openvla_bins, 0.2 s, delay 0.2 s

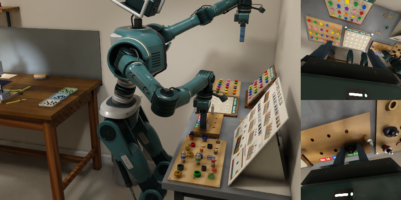R 231 103 1482, 0 94 35, -28 34 -90, 35. L 458 -314 1692, 1 93 36, -26 35 -90, 110. Base. Camera 655, -1 -93 -36

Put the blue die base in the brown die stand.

128 116 124 128 128 128 99 128 128 128 128 128 128 255 128 128 128
